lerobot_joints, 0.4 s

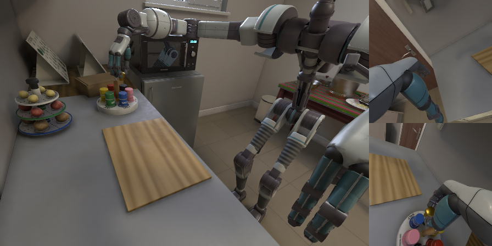R joints 84 78 -54 92 99 -60 -24, 711 -542 1023, 0 1 -100, 85 53 1, 28, tips 22 34 153, 30 82 154, 5 82 155. L joints 82 60 -42 115 56 -86 42, 721 318 1079, 0 0 -100, -100 0 0, 119, tips 22 14 152, 30 -130 154, 6 -130 154. Torso joints 454. Base. Camera 1030 312 1311, -56 -63 -53, -78 61 10
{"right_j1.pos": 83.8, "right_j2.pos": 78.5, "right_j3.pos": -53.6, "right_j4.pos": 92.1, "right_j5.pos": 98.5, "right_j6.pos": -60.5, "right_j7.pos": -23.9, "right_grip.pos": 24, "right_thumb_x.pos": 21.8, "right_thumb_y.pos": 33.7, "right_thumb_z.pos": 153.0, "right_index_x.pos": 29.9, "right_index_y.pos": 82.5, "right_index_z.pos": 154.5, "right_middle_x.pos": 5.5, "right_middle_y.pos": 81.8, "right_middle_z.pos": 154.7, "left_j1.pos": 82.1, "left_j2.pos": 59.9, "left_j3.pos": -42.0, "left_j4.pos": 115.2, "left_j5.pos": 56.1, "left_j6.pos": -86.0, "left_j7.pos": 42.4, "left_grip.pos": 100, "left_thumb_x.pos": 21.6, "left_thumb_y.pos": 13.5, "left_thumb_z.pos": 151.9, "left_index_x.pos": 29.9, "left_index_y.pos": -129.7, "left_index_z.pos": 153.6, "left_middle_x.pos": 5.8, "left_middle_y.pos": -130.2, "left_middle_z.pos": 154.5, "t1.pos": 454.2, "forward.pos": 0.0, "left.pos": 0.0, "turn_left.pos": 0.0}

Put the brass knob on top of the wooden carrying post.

{"right_j1.pos": 85.8, "right_j2.pos": 76.3, "right_j3.pos": -52.3, "right_j4.pos": 82.2, "right_j5.pos": 102.7, "right_j6.pos": -66.4, "right_j7.pos": -35.2, "right_grip.pos": 11, "right_thumb_x.pos": 23.7, "right_thumb_y.pos": 51.2, "right_thumb_z.pos": 148.2, "right_index_x.pos": 29.9, "right_index_y.pos": 71.6, "right_index_z.pos": 151.6, "right_middle_x.pos": 6.0, "right_middle_y.pos": 76.1, "right_middle_z.pos": 152.7, "left_j1.pos": 82.3, "left_j2.pos": 60.0, "left_j3.pos": -41.9, "left_j4.pos": 115.3, "left_j5.pos": 56.2, "left_j6.pos": -86.1, "left_j7.pos": 42.4, "left_grip.pos": 100, "left_thumb_x.pos": 21.6, "left_thumb_y.pos": 13.5, "left_thumb_z.pos": 151.9, "left_index_x.pos": 29.9, "left_index_y.pos": -129.7, "left_index_z.pos": 153.6, "left_middle_x.pos": 5.8, "left_middle_y.pos": -130.2, "left_middle_z.pos": 154.5, "t1.pos": 453.0, "forward.pos": 0.0, "left.pos": 0.0, "turn_left.pos": 0.0}
